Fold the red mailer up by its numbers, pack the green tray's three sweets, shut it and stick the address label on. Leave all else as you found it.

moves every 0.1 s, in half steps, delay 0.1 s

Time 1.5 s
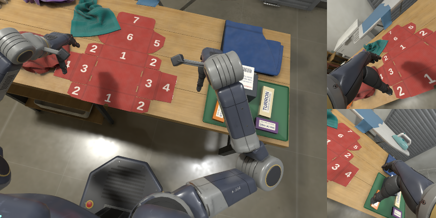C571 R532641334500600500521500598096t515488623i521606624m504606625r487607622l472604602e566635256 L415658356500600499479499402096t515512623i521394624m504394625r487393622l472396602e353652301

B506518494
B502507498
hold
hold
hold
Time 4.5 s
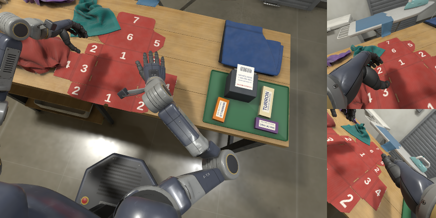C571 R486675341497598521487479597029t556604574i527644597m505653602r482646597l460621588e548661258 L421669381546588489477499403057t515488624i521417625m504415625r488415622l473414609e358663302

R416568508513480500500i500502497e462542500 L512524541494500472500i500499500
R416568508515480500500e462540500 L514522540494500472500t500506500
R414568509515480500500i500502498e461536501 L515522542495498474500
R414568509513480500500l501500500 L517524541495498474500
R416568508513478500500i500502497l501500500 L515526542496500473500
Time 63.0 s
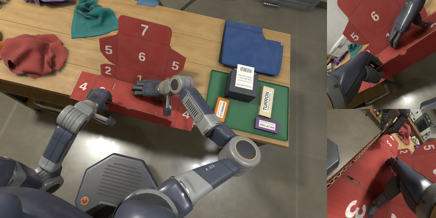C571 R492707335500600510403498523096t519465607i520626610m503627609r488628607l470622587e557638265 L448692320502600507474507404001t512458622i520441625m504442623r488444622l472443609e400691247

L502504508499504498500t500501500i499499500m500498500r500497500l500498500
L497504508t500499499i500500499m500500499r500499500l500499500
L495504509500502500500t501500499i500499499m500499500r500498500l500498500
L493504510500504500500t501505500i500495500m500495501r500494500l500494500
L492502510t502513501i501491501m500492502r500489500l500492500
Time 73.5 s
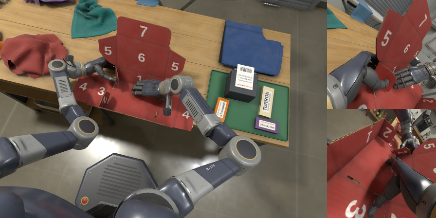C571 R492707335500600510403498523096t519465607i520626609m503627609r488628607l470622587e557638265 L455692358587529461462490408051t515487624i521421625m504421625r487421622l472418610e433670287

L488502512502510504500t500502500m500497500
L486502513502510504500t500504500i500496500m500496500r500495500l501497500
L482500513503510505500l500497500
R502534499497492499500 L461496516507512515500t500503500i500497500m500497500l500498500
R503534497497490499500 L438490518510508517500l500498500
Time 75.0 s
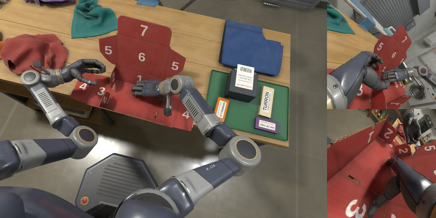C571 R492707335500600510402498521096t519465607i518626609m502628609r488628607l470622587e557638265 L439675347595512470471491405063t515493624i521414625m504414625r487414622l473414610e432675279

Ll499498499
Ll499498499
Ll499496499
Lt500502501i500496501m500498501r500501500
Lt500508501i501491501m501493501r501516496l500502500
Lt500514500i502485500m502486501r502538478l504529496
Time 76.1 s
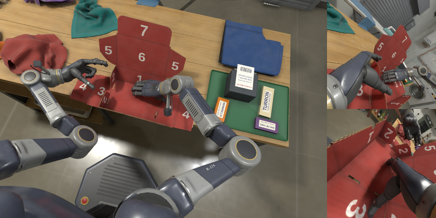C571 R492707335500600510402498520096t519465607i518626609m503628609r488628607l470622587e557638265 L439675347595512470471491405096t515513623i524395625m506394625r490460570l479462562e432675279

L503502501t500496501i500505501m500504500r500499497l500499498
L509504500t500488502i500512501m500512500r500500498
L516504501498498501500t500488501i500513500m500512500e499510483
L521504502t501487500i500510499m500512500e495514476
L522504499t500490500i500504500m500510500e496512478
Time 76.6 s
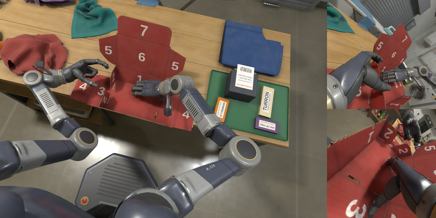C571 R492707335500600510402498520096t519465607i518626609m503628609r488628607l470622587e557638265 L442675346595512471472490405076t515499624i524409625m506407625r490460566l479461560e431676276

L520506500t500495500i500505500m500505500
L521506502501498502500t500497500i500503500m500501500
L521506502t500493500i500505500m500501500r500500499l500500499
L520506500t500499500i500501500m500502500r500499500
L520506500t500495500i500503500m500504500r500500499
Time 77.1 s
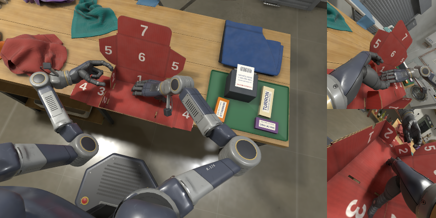C571 R492707335500600510402498520096t519465607i518626609m503628609r488628607l470622587e557639265 L448677346595513472473490404061t515490624i524415625m506413625r490460566l478461559e433677272

L520504500t500502500i500499500m500501500r500500501l501500500
L521504502
L518506501498498501500
L511520499
L504530498498500501500
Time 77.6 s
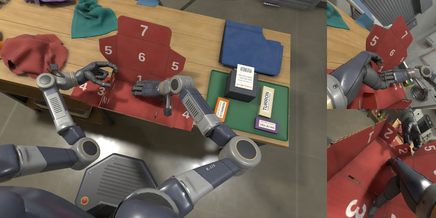C571 R492707335500600510402498520096t519465607i518626609m503628609r488628607l470622587e557638265 L452679345595513472474490404062t515492624i524414625m506414625r490460566l479461559e434677268

L498526492495500503500
L494518483490500502500
L492514473486500504500
L490512469485500505500
L490516474490500502500
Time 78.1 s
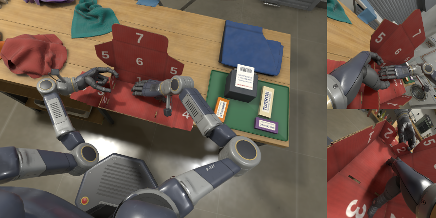C571 R492707335500599510402498520096t519465607i517626609m503628609r488628607l470622587e557639265 L451682340595513472474483405062t515492624i524414625m509415625r490460566l479461559e433679263

L493522479499500498500
L495528489514500496500
L497532495524502495500m496499500
R502534499 L499534498526502495500m495500500
L498534501523500494500m494501500
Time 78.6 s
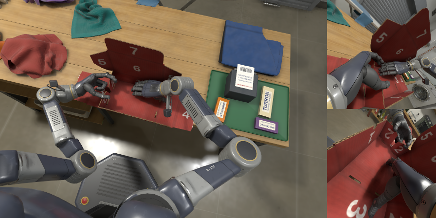C571 R492707335500599511402498520096t518465607i516626609m502628609r488628607l470622587e557639264 L450685336595514474473502404062t521490625i524414625m510412625r490460566l479461559e431681258

L498532501514500496500t493502499m494502500
L498528501504500498500t490504499m493503500
Lt488507499m493503500
Lt486510499m493504500
Lt484511499m492504500
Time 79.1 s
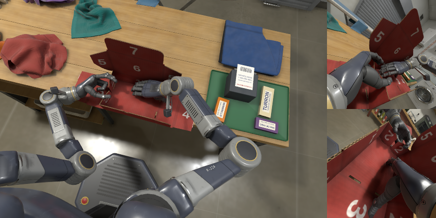C571 R492707335500599511402498520096t518465607i516626609m502628609r488628607l470622587e557639265 L450686336596514475474512404058t527486624i524414625m508412625r490460566l479461559e431681258

Lt481512499
Lt479512499m492504500
Lt477512498m493505500
L496528502496500500500t476511497
L497532503500500500500t474511496
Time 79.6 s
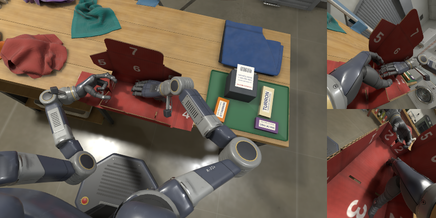C571 R492707334501599511402498520096t517465607i516626609m502628609r488628607l470622587e557639264 L451686336596514476474513404062t524491625i524414625m506414625r490460566l479461559e431681258

L497534503504500498500t479507498m497503500
L495536503t488502500i500502500m500502500r500500499
L495534503500502500500t490496500i500505500m501504500r500500497l500500498
Lt490494499i500506500m499506499
Lt488501499i500503500m498504500r500500497l500500497
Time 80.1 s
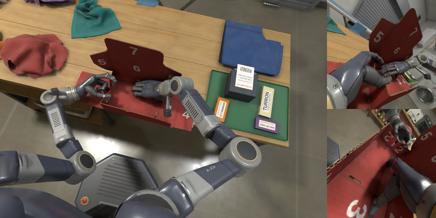C571 R492707335500599511402498520096t518465607i516626609m502628609r488628607l470622587e557639264 L450687336596515476473516405046t527478624i524419625m510415625r490460564l479460558e430681258

Lt488507500i500499500m497502500r500500497
Lt488511500i500497500r500500497l500500498
R503530501i503493504m502495503 Lt488513501i500497500m496501500r500499498l500499498
R502512499t498512508i503496503m502497502r500501500l499502498e496500506 Li500498500
R507488497t498504503i503501500m502500501r500502498l499503497 Lt487513501r500499501l500500501
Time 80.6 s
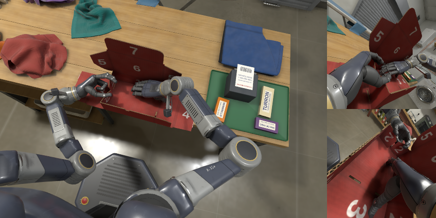C571 R492706334501599510402499520096t517466608i517625610m502628609r488628607l470622587e557637265 L450687336596515476473517405048t528478624i524416625m510414625r490459561l478460555e430681258

R524466480t498498498i503504497m502503499r500503498l499503496 Li500499500m496501500r500500502
R538454463t498494495i503506496r500502498 Lt487512500i500499500l501501502
R530466469t499495496e517512455 Lm496499501r500500502
Re495552474 Ll500500502
R497500499e480572485 Li500499500
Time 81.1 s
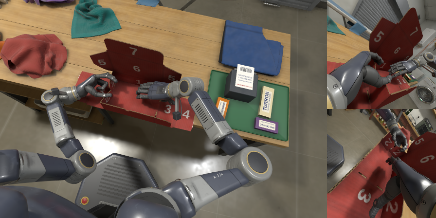C571 R498699329499600510402498517096t515464606i521630607m504630608r488631604l470624585e561640256 L451687336596515476473517405050t528480624i524416625m510415625r490459563l479460557e430681258

Re474572486 Lr500500501l500500501
Re468572488
Re463570491
Re458566495
Re455562499
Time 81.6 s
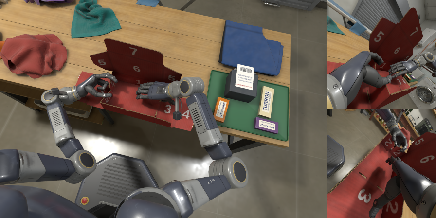C571 R498699329499600509402498518096t515464606i521630607m504630608r488631604l470624585e552659253 L451687337596515476473517405051t528480624i524415625m510415625r490459564l479460558e430681258

Re452558500
R513492490499508498500t500507506i500491507m500491507r500492507l502492509e458552484
R541474470497524499500t500512510i500488510m500488510r500488510l502489511e480536456
R560460457498534501500i500488510m500488510r500488509l501488511
R560456457499536503500t500508506i500489508m500488508r500488508l500488509
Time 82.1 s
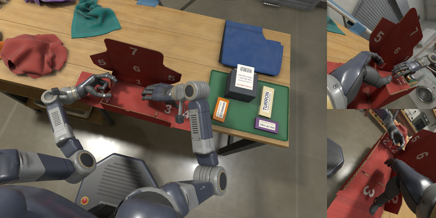C571 R508693322501600509407498536096t515475615i521618617m504618619r488618614l472609599e544671244 L451687336596515476473517405051t528481624i524415625m510415625r490459564l479460558e430681258

R545464468503532507500t500505503i500487508m500487507r500488507l500492506
R522478485510528513500t500504502i500488506m500488505r500489506
R508486494518524516500t500504502i500493503m500495502r500496503
R504490498521524517500t500505503i500496501m500497501r500497501
R504490500519524518500t500508505i500499501r500498501
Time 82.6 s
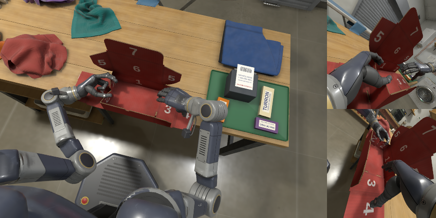C571 R513687319492597521419481555096t515482620i521605624m504606625r488607621l472603603e537679230 L451687336596515476473517405051t529481624i524415625m510415625r490459564l479460558e430681258

R503490501519524518500t500507504
R503488501518524516500
R501488502518524516500t500503501m500499500
R501490502521524517500t500509502i500496501m500497500
R501490502521524517500t500501500i500499500m500500501
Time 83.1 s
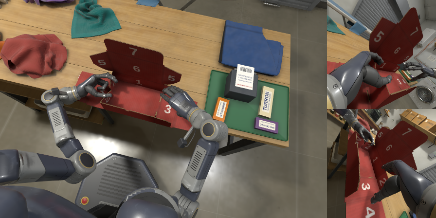C571 R514684320483589541438458566096t515490624i521603625m504604625r488605622l472603603e517688223 L451687336596515476473517405051t529481624i524415625m510415625r490459564l479460558e430681258

R501488502519524518500i500501500m500501500
R501488502519526518500
R503490501518526516500
R501490502518524516500
R500492500519524518500e397492525
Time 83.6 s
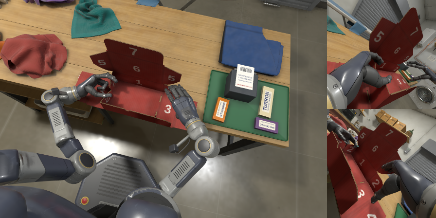C571 R515680321481577561463437568096t515490623i521604625m504604625r488605622l472603603e488692227 L451687336596515476473517405051t529480624i524415625m510415625r490459564l479460558e430681258

R500492500519524518500e404486522
R498492501518524516500
R502488504520524515500
R506492517515518513500
R511498539507510506500e524508485
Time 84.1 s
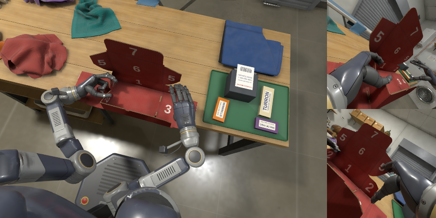C571 R516677323485562577488422561096t515490623i521604625m504604625r488605622l472603603e467687232 L451687336596515476473517405051t529480624i524415625m510415625r490459564l479460558e430681258

R513500558e569522473
R511500563500500500500 L497524499497500499500
R507500549
R500500524
R497502484t500510501i500490501m500492500r500493500l500496502
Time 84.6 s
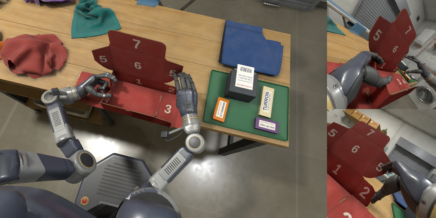C571 R519677335486562578489421561096t515490623i521604625m504602625r488605622l472603603e483691227 L451687337596515476473517405053t529481624i524415625m511412625r490459564l479460558e430681258

R496504434t500514501i500486501m500488500r500489500l500493504
R504500412497500503500t500507502i500496501m500499500r500493500l500494503
R519486423492500510500t501514503i500496501m500499501r500495500l500495502
R541474455486500517500t500516500i500480499m500482500r500479500l500488504
R560464492480500524500t500508498i500490499m500485500r500487500l500489503
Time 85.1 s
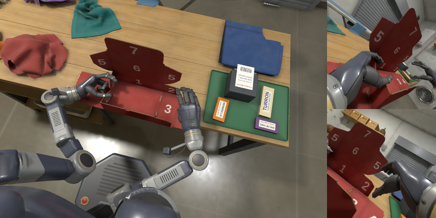C571 R523674318482564575495424564063t515510627i521587627m504591626r488590622l472593608e474689230 L451687336596514476473517405051t529481624i524415625m510414625r490459564l479460558e430681258

R559468517478500530500t500493497i500503498m500500499r500501499l501498501
R541484527477502531500
R525500535477502531500m500507500 L495522498
R518508538478502530500t500497500l499502499
R518512538478504530500
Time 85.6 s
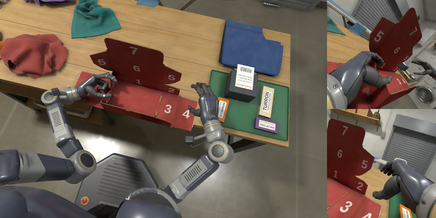C571 R534672325462571559517443580072t515503624i521590625m504591626r488590621l473591608e506691225 L451687336596515476473517405051t529481624i524415625m510414625r490459564l479460558e430681258

R516514539478504530500
R516514539479504532500l500499501
R518512538478502530500
R518512538478502530500l501499500
R518512538478502530500l500501500
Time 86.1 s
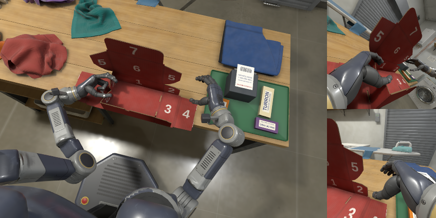C571 R538675335442568545531468589072t515503624i521590625m504591626r488590621l473590609e525685229 L451687336596515476473517405051t529481624i524415625m510414625r490459564l479460558e430681258

R516514539478504530500
R515516537478504530500
R506524537478502530500
R492536541478502530500
R474550545479502527500
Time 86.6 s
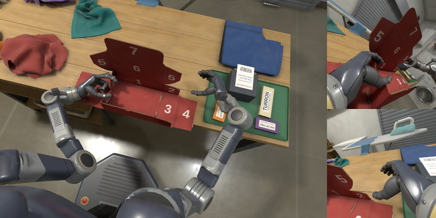C571 R539682345425557533538498592072t515503624i521590625m504591626r488590621l472592608e536679237 L451687336596515476473517405051t529481624i524415625m510414625r490459564l479460558e430681258

R456560542481502526500
R441554538485502520500
R429534533
R435516517498492501500
R454506497501478502500
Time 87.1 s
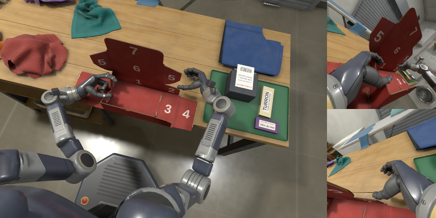C571 R523692352417550524534511594072t515503624i521590625m504591626r488590621l472592608e532680243 L451687336596515476473517405051t529481624i524415625m510415625r490459564l479460558e430681258

R466502485503468505500
R462502480502466510500
R448502482503470516500t500501500m500499500
R434502486503476521500e491504509
R437504492503488521500t501501500i500497501r500497500l500497501e484510499
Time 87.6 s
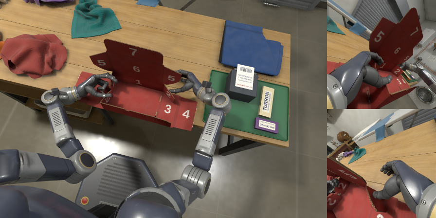C571 R512692347408540503508511599070t514505624i521590625m504590626r488590621l472592608e532679247 L451687336596515476473517405051t529481624i524415625m510416625r490459564l479460558e430681258

R454502497502500514500t502509500i500494500m500498499
R470500496501506511500t502518499i499489500m500495499r500495500l500495501
R479500497501510506500t503531495i499483498m500491499
R482500499500512504500t502522497i500488499r500494500l500495500
R484500499502510504500t500491501i501504501m500497501r500496500l500499500
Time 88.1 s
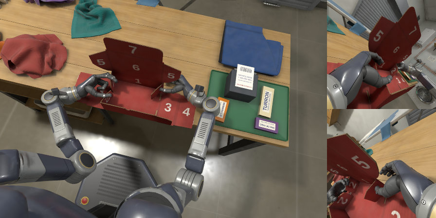C571 R504692346405530508511510599033t515529622i520572624m504582624r488584621l473585609e526683243 L451687337596515476473517405052t529481624i524415625m510414625r490459564l479460558e430681258

R488500499503506501500t500479502l500498500
Rt501477502
Rt501486500i500502500l500499500
hold
Rt501497500
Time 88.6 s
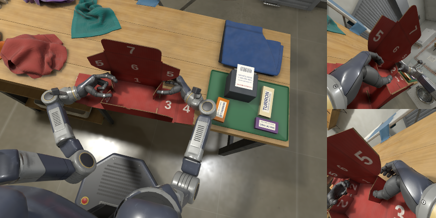C571 R503692346405530511514509599062t515505624i521581626m504582625r488582621l473584609e524685241 L451687337596515476473517405051t530481624i524415625m510414625r490459564l479460558e430681258

Rt501501500
Rt501503500
R496500502t500505500
Rt500505500
Rt500506500
Rt500506500
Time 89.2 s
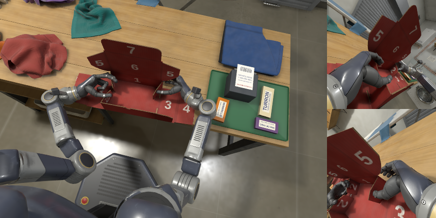C571 R502692346405530511514509599059t515508624i521581626m504582626r488582621l473584609e525684242 L451687337596515476473517405051t530481624i524415625m510414625r490459564l479460558e430681258

Rt500506500
Rt501506500
Rt500506500i500497500m500497500r500497500l500497500
R493500499502504499500m500498500
R490498498504506498500t501513499i500493499m500496499r500495500l500495500
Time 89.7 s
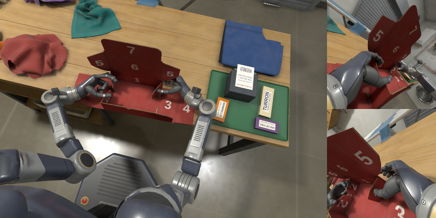C571 R502692346405530512515509598051t515513624i521579626m504580626r488580621l473581609e524685241 L451687337596515476473517405051t530481624i524415625m510414625r490459564l479460558e430681258

R489498496505504497500t501515498i499492499m500496499r500494500l500495500
R490500498505504497500t500506499i500497499m500498499
R490500498505506497500t500504500i500497500m500496500r500494500l500494500
R490500498506506499500i500498500m500496500r500495500l500494500
R489500496506504499500
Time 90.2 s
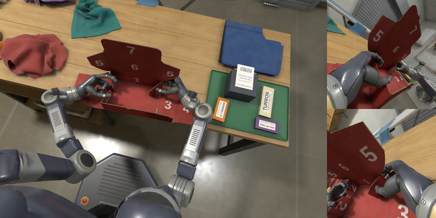C571 R500692346406530518520503598034t515524624i521572625m504574625r488571621l473573609e519687238 L451687336596515476473517405051t530481624i524415625m510414625r490459564l479460558e430681258

R489500496505504497500t500503500i500497500m500497500r499496500l500497500
R490500498504506498500t500503499i500497500m500497500l500497500
R490500498502506499500t500503499i500497500r500497500
R490500498500506500500t500503500i500497500m500497500r500497500l499497500
R490500498500506500500r500499500
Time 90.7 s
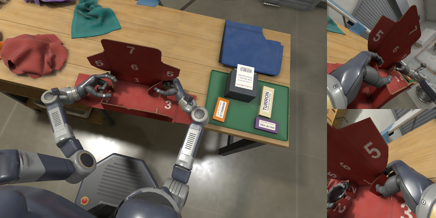C571 R499692345408531524525500597026t515528623i521568625m504570625r487568622l473569610e515689235 L451687336596515476473517405051t530481624i524415625m510414625r490459564l479460558e430681258

R490500498500506500500t501503500i500498500m500497500l500498500
R490500498500506500500t501505499i500496499m500497500r501498499
R489500496500504500500t501506499i500495499m500497500
R489500496498504501500t501506499i500495499m500497500
Rt501507498i500495499m500497499
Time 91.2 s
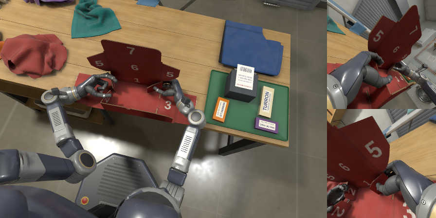C571 R498692345409531529531500595018t516532623i521565625m504566625r488567621l472568610e511690233 L451687336596515475473517405051t530481624i524415625m510415625r490459564l479460558e430681258

Rt500507498i500494499m500496499l500497499
Rt500507498i500493499m500495499
Rt500506498i500493498r500498500
R490500498t501507498i500492498m500495499r500498500l501497500
Rt501507498i499492498m500495499
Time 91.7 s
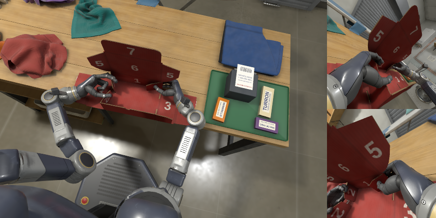C571 R498692345410531530531500595009t516538621i521561624m504563624r488565621l472566609e510690233 L451687336596515475473517405052t530482624i524415625m510415626r490459564l479460558e430681258

Rt500507498i499492498
Rt500507498i499491497m500495498r500499500l500497500
Rt500507498i500491497m500494498
Rt501507498i500490497m500494498r500498500l500497500
Rt501509497i500490497l500497499
Rt501510496i500489497m500494498r500498500l501496499
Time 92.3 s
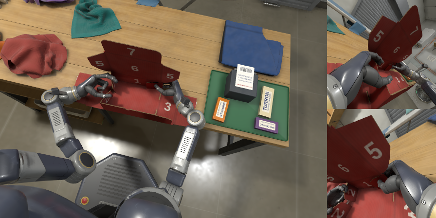C571 R498692345410531530531500595002t516542621i521558624m504560624r488563621l472563609e510690233 L451687336596515475473517405052t530482624i524415625m510415626r490459564l479460558e430681258

R493500499500496500500t501512495i500489496m500493498r500498500
R496500500500494500500t501513495i500488496
R496500500498494501500t501515494i499487495m501493497r500498499l500498500
R497500499497494499500t501508497i499494498m501497499r500499500l500499500
R497500499497494499500t500500499i500501500m500501500r500501500l500501500
